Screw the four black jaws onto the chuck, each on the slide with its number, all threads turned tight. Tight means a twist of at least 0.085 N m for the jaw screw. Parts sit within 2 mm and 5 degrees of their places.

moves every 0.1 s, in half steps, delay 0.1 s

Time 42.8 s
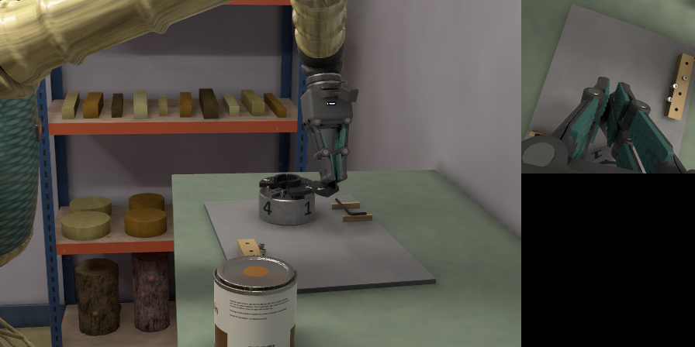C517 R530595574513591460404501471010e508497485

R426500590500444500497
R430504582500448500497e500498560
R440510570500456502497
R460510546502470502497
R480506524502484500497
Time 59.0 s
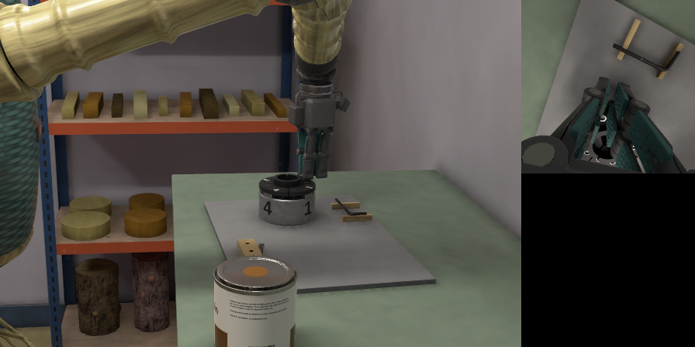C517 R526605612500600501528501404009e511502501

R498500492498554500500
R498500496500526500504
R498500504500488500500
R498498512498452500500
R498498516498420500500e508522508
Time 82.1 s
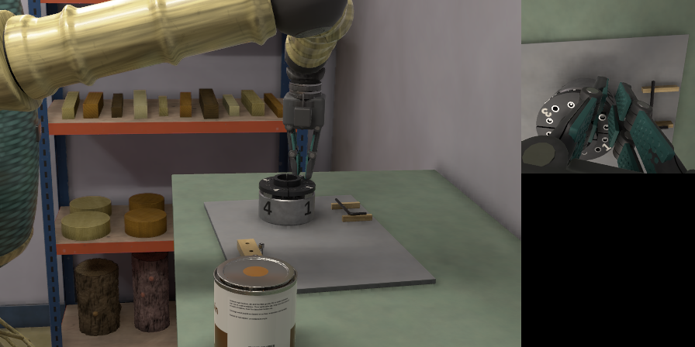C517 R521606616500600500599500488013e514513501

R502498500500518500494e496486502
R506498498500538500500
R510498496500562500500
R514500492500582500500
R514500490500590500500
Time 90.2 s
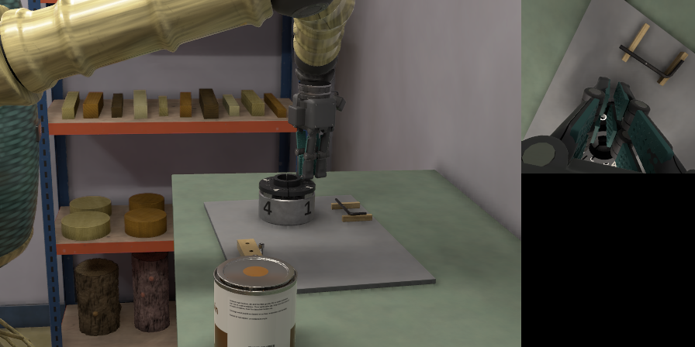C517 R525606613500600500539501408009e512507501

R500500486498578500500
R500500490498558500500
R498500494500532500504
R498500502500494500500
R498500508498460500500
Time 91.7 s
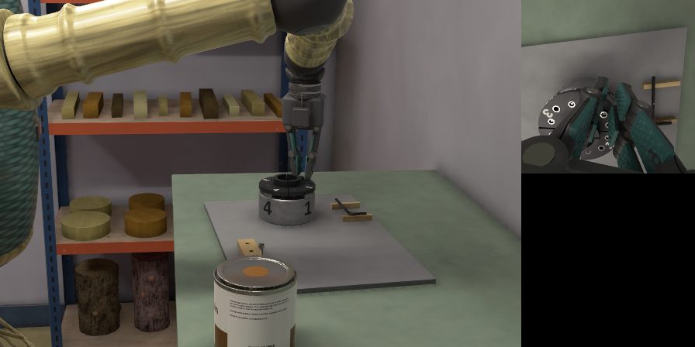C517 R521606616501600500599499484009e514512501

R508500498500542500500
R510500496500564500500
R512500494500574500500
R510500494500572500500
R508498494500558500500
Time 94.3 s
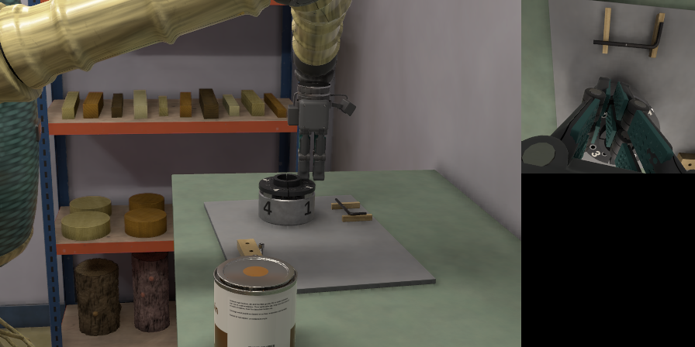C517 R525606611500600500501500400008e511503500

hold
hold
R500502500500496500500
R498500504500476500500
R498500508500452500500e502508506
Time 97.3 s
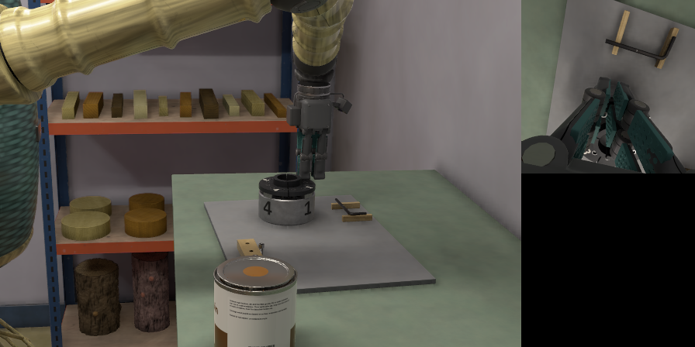C517 R524606612500600500521500402008e512505500

hold
R500498500498500500510
R500498500498500500505
R500500500500500500500
hold
R498500502500492500500
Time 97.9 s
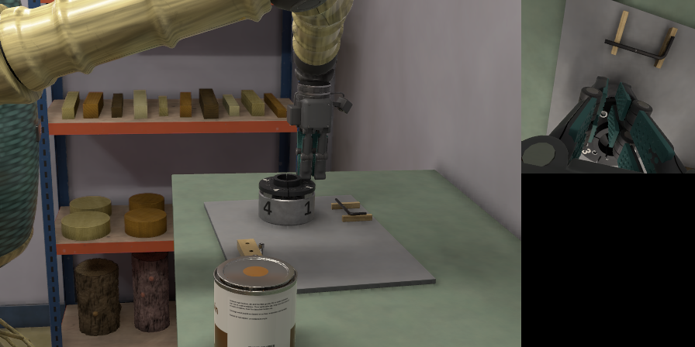C517 R525606612500600500521500402013e512505500

R498500504500476500500
R496500508500452500500
R494500510500430500500e504512504
R492500512500416500500
R490500512500412498500
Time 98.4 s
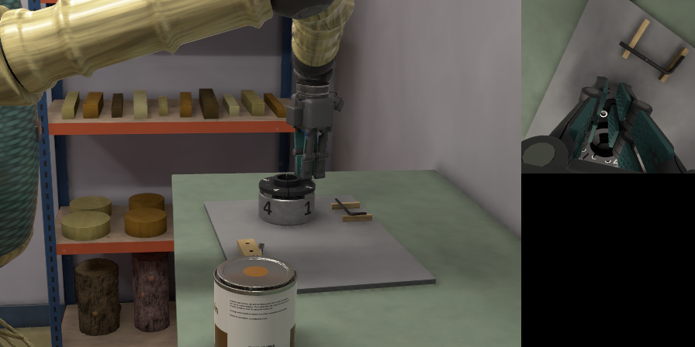C517 R524606613500600500552500415013e513507500

R488500510500414498500
R488500506500420500500
R490500504500434500500
R494500502500456500500
R496500502500476500500
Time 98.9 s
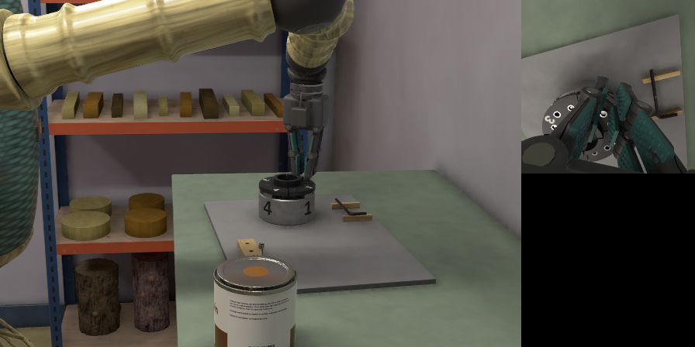C517 R521606615500600500596500473013e514512500

R498500502500490500500
hold
hold
R502500500500510500487
R502500500500520500500
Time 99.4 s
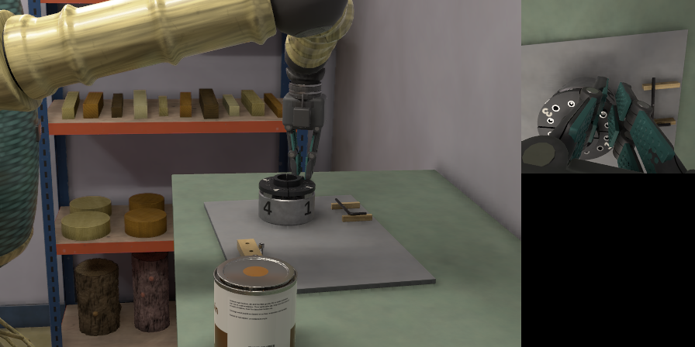C517 R521606616500600500599500484013e514513500

R502500500500520500500
R502498500500516500500
R502498500500510500500
hold
hold
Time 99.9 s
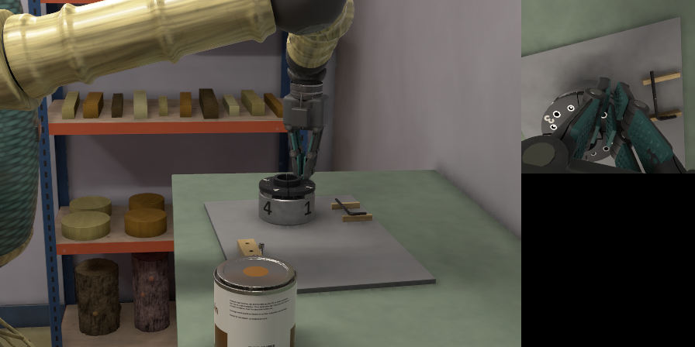C517 R521606615500600500595500470008e514512500

hold
hold
R502498500500510500500
R502498498500520500500
R506498498500534500500
R506498496500544500500
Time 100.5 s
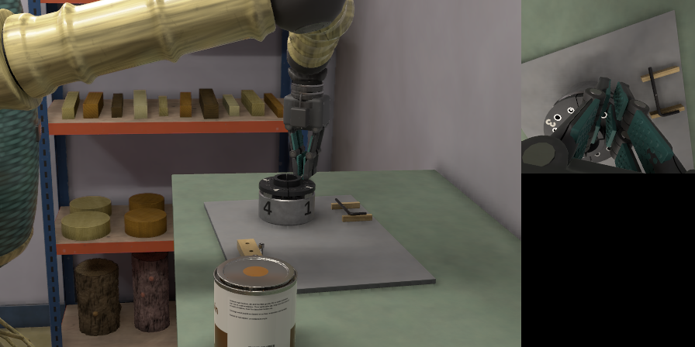C517 R522606615500600500592500460008e514512500

R506498496500546500500
R506498496500542500500
R504498496500530500500
R502498498500518500500
R500498498500510500500
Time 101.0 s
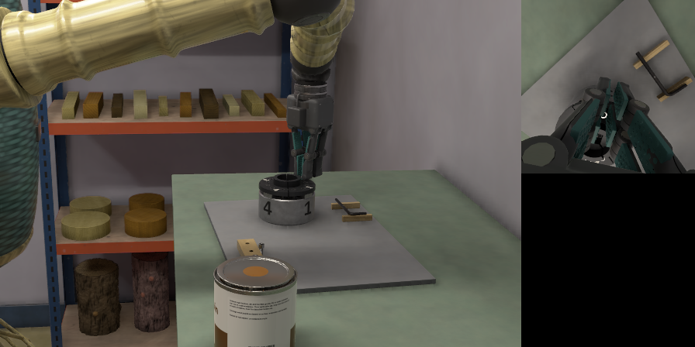C517 R523606614500600500572500430008e513509500

R500498500
hold
hold
R502498496500524500500
R504498494500546500500
R504498492500552500500
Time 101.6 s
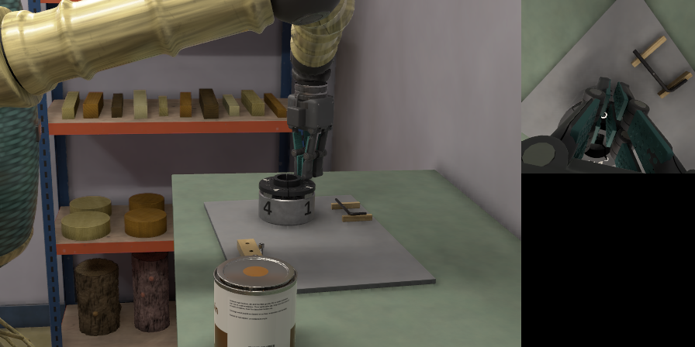C517 R524606614500600500564500424008e513509500

R504498492500548500500
R502498494500542500500
R502498494500534500500
R500498496500528500500
R500498498498522500500
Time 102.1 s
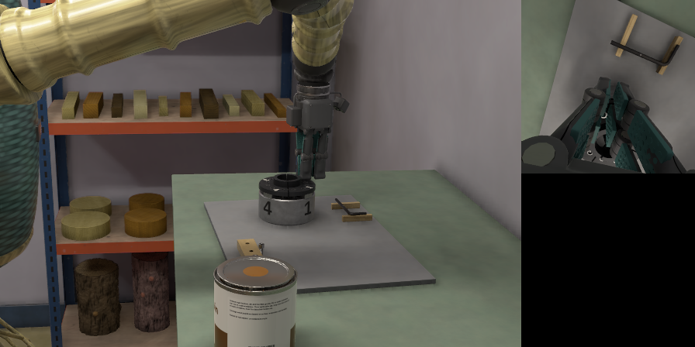C517 R525606612500600500529500404008e512506500

hold
R500498500500504500500
hold
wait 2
R500498500500502500510
R500498500500502500505
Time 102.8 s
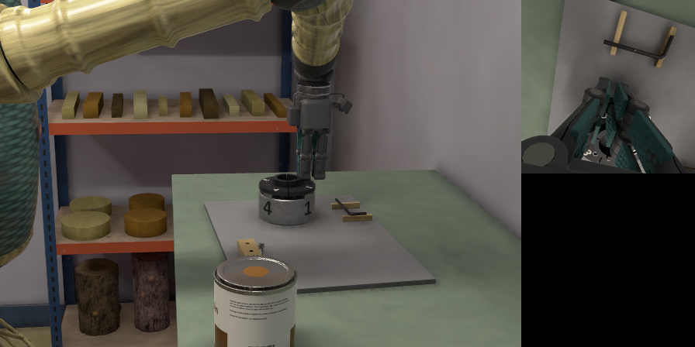C517 R525606612500600500519500402008e512505500

hold
hold
hold
R498492500
R498482496
R492470478
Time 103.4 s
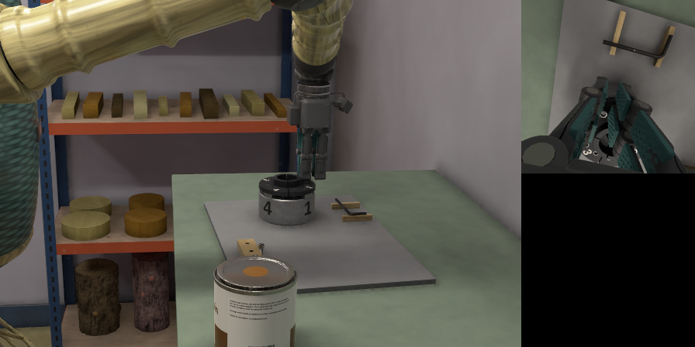C517 R525605612500600500519500402013e512504500

R486466456
R478476430500498500500
R472492410500498502503e486478414
R468500400500498502500
R466500396500498500503
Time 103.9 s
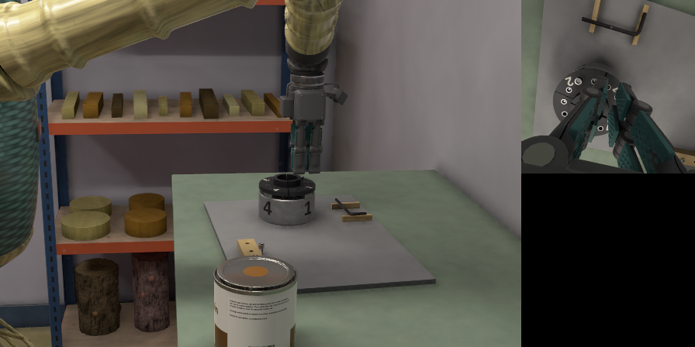C517 R520599598500600500519500402014e509499485

R466502394
R466506396498498502500
R466522396
R468540400
R474552416
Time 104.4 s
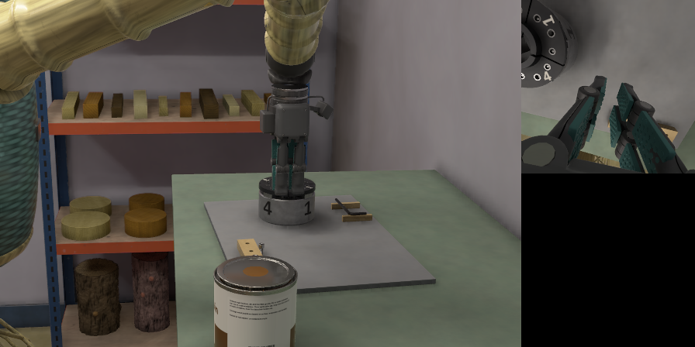C517 R511601569500600501521500402017e503497458

R480554438498498500500
R488542466
R494524488
R498510498
hold
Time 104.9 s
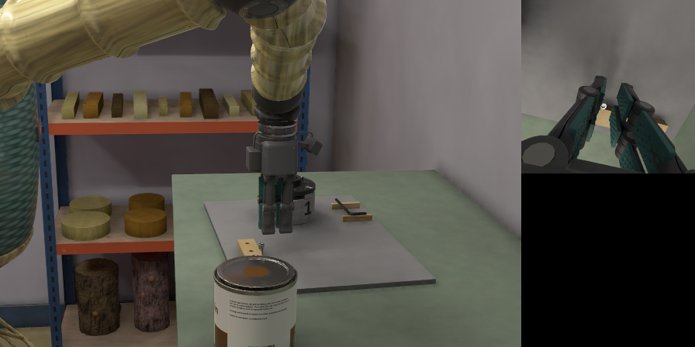C517 R507612555500600500522500402017e500502447

hold
hold
R500502504
R500504504
R498512502
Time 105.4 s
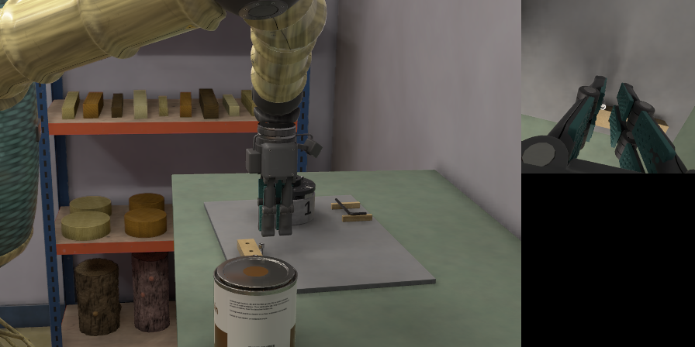C517 R507613555500600500522500402017e500503447

R498520500
R500524500
R500524502
R500518502
hold
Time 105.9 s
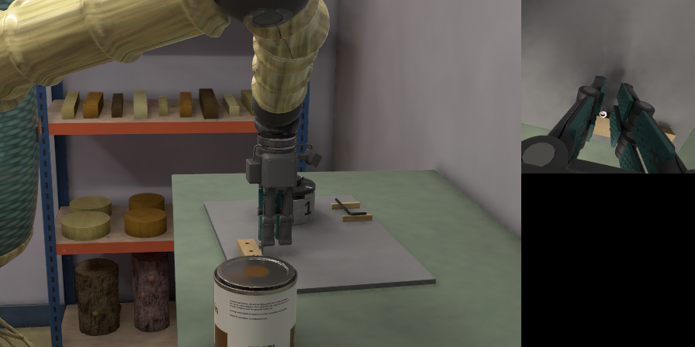C517 R507618555500600500522500402017e502505449

R500502500
R498500500502500500490
hold
R500498500500500500500
hold
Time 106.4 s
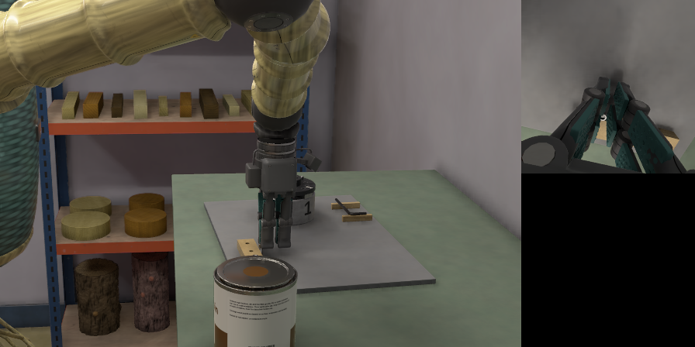C517 R507619555500600500522500402009e502506448

R500500502
hold
hold
hold
R498492500
R498478500
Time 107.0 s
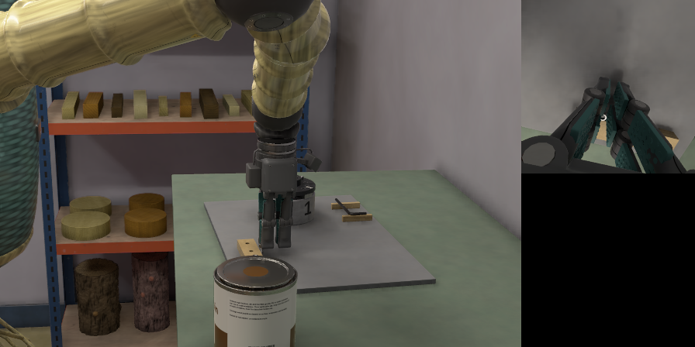C517 R507619555500600500522500402008e502506449

R500450502
R502428506
R510414524e488466504
R520418548
R536442578
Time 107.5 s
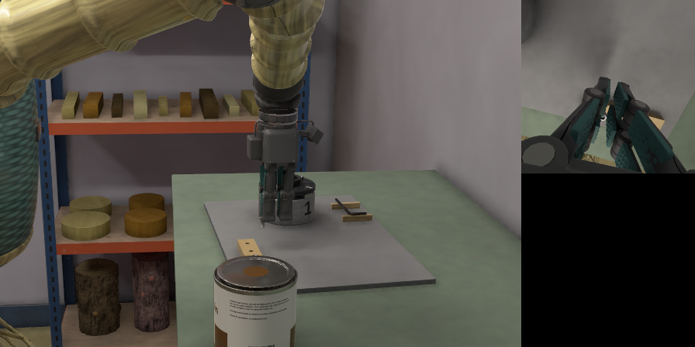C517 R508605557500600500522500402008e499499447

R546470600
R550490612
R550498612
R546504604
R542510590
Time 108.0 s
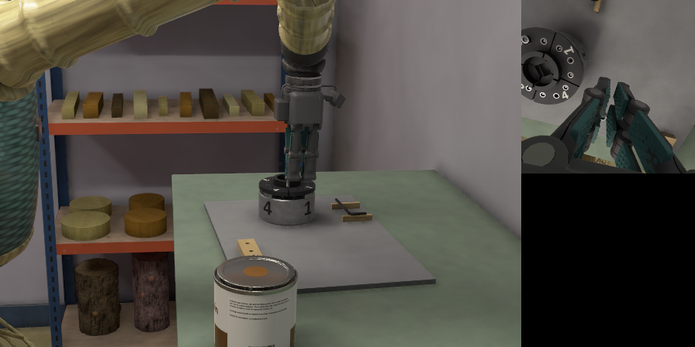C517 R519596583500600499522500402008e506496471

R530510564502502498500
R516508534
R506504512
hold
hold
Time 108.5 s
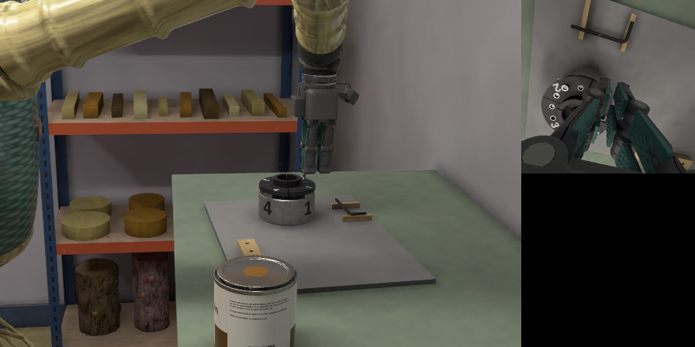C517 R526598597500600500521500402008e509499485

hold
hold
R500500498
hold
hold
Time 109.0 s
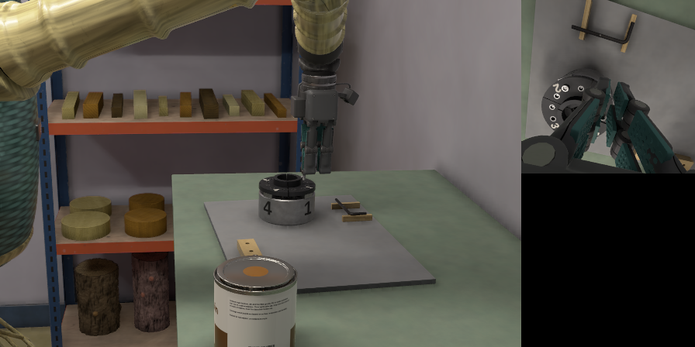C517 R526598597500600500521500402008e509499485

hold
R500502502
R500506502
R498510500
R498510500
R498510500
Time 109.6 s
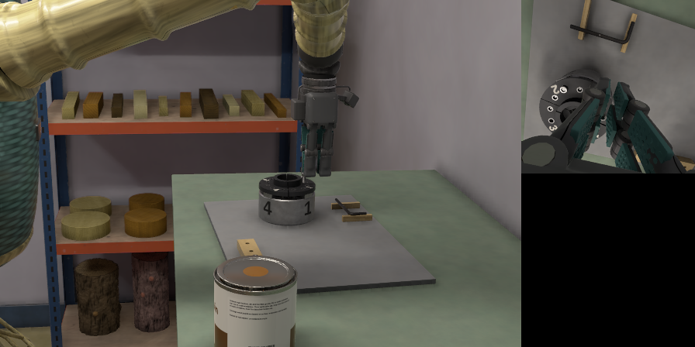C517 R526600597500600500521500402008e510500485

R500510500
R500510502
R500510502
R498510500
R498508500
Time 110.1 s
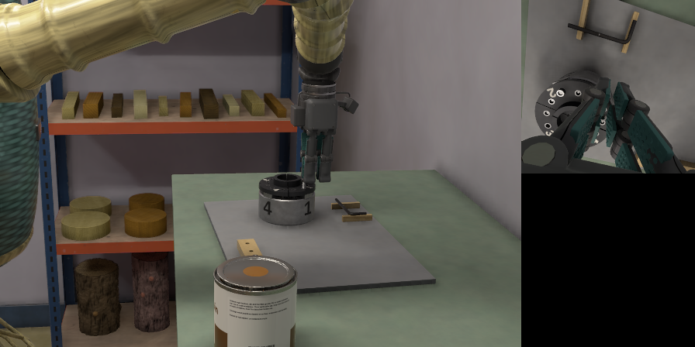C517 R526603597500600500521500402008e510501486

R500508500
R500510502
R500508502
hold
R500500500
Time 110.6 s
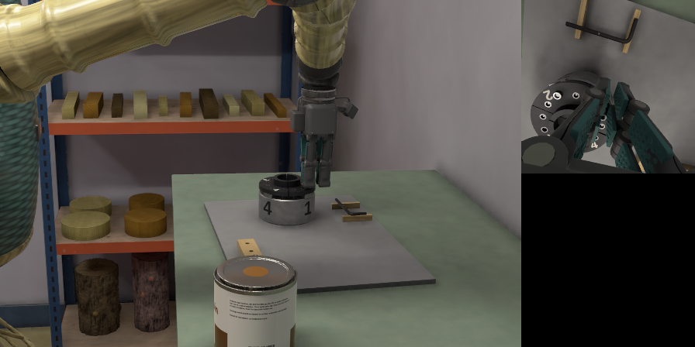C517 R526605597500600500521500402008e511502486

hold
hold
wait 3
R502500498500520500500
R502500492500546500500
R500500486500574500500
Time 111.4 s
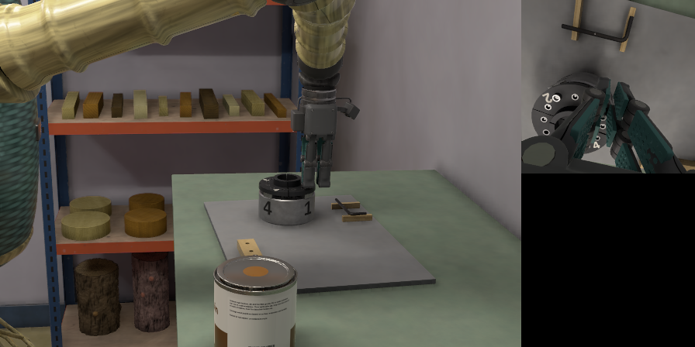C517 R526605597500600500511500401008e511502486

R498500482500594500500
R494500482500602500500
R490500484498604500500
R486500486498602500500
R484500490498602500500e480454516
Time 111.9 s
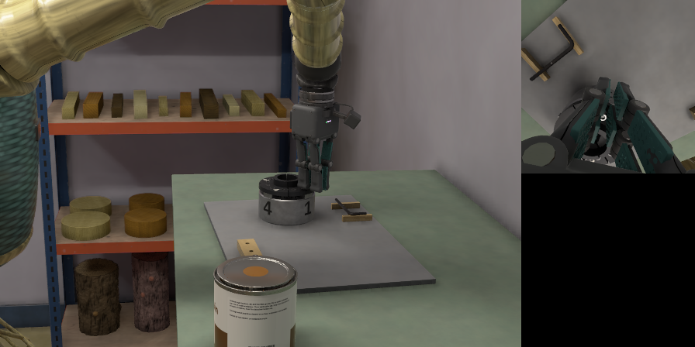C517 R525605592500600500430500429008e507494485

R482500494500600500500e478452520
R482500496500598500500e478454524
R484500500500582500500
R488500502500558500500
R496500502500522502504
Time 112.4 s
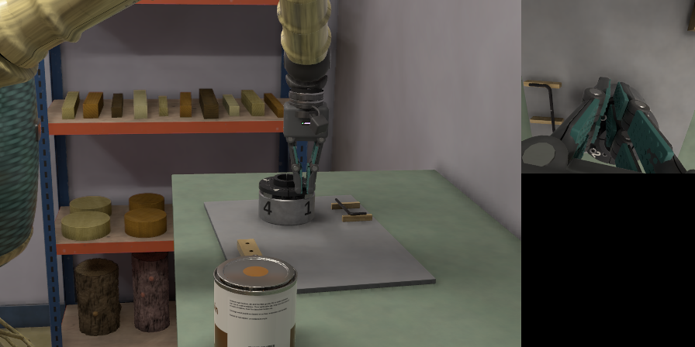C517 R520605590501600500400501505008e502483490

R504500502500482502500
R510500502500444500500
R516502504498416500500
R518500506498402500500
R518500510500398500500
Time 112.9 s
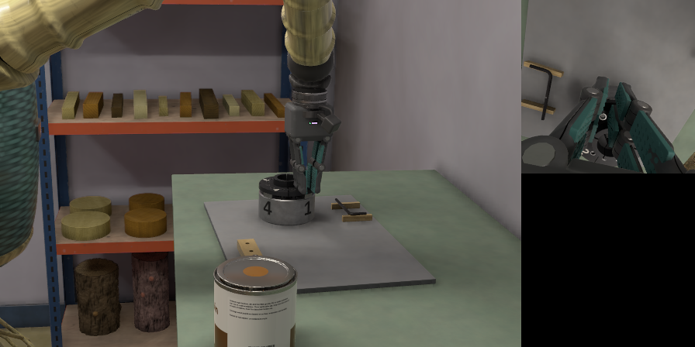C517 R522605591500600499406500466012e504487488

R516500512500398500500e518540490
R512500514500398500500e516536496
R510500518500398500500e516538500
R504502518500400500500e514536502
R502502518500404500500e512530504
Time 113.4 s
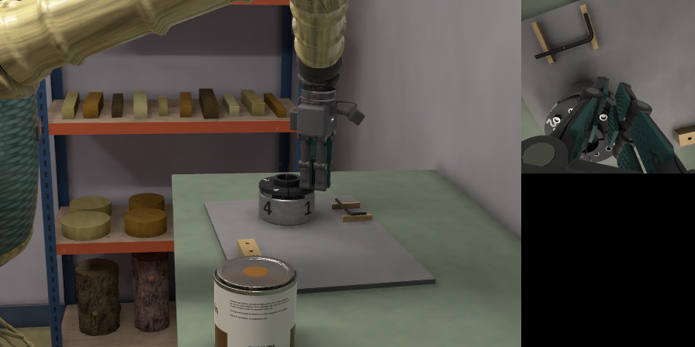C517 R526605595500600500473500404012e509498486

R500500514500426500500
R498500510500456500495
R500500502500496500500
R500500494500534500500
R500500488500570500500
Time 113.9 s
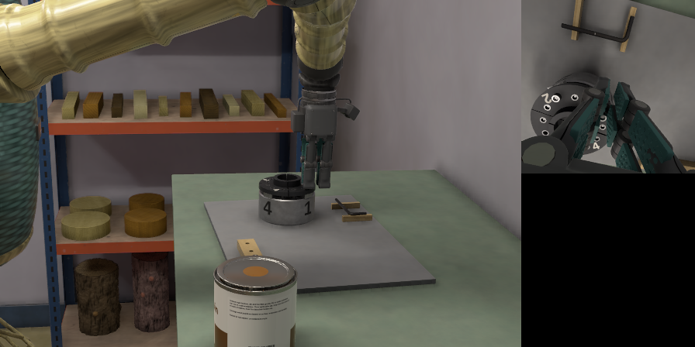C517 R526605597500600500512500401009e511502486

R496500482500594500497
R492500482500604500500
R490500484500604500500
R486500486500602500500
R484498490500602500500e480454514
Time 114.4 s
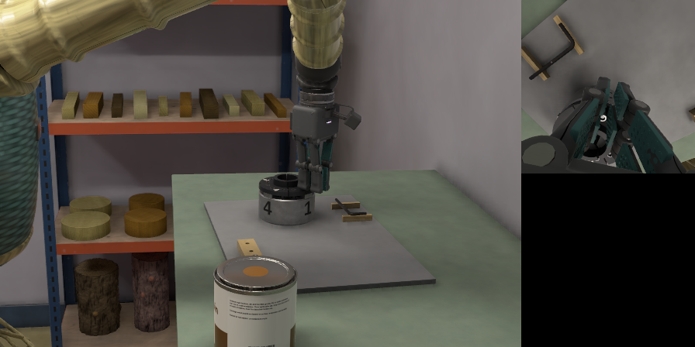C517 R525605592500600500431500427009e508495485

R482498494498600500500
R482498498500598500500
R484498500500586500500
R488498502500560502500
R496498504500524502504
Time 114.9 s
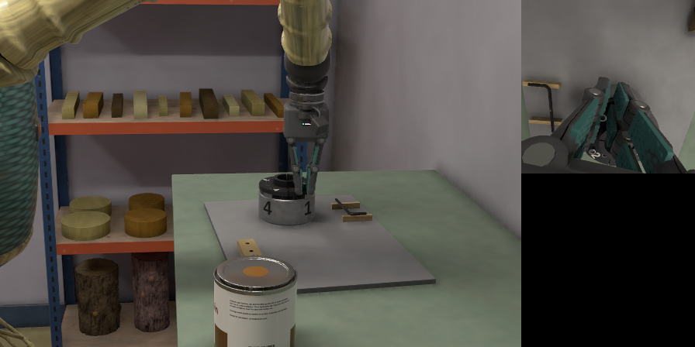C517 R520605590500600500400500504009e503484490

R502498502500486500500
R510498502500450500500
R514500502500420500500
R518502504500402500500
R518502508500398502500e518542486
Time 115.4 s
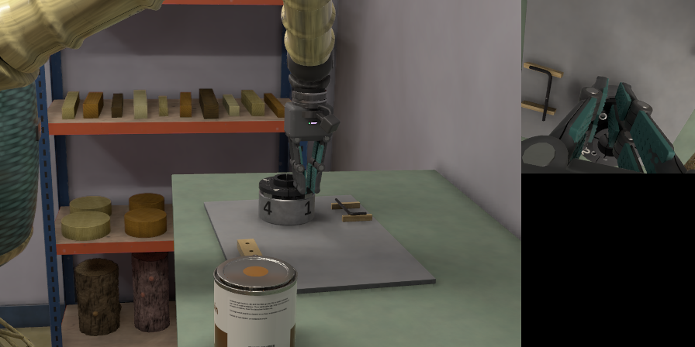C517 R522605591500600500405500468013e504487488

R516500512500398500500
R512500516500396500500
R510500518500398500500
R506500518500400500500
R504500518500404500500
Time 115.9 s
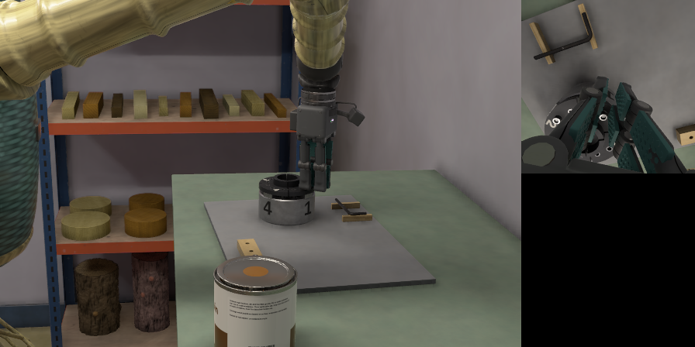C517 R526605595500600500472500404013e509498486

R500500516500424500500
R498500510500452500494
R498500502500492500500
R500500494500530500500
R498500488500566500500
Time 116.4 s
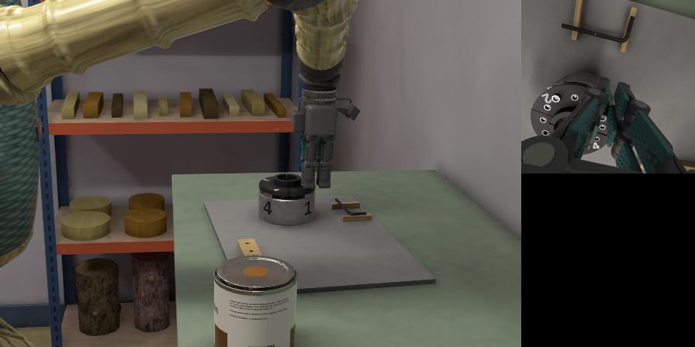C517 R526605597499600500513500401009e511503486

R496500482500592498500
R492500482500602500500e484458502
R488500484500604500500e484458504
R486500486498602500500e484460508
R484500490498602500500e484462512
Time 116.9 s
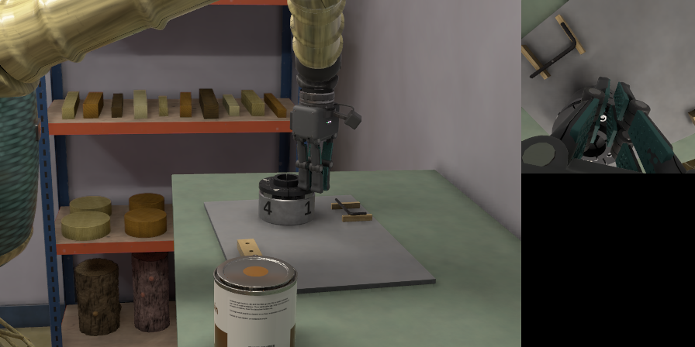C517 R525605592500600500433500426009e508495485

R482500492500602500500e482458516
R480500496500600500500e480456522
R484500500500586502500e482462524
R488500502500562502500e486474518
R494500504500530500503e494488512
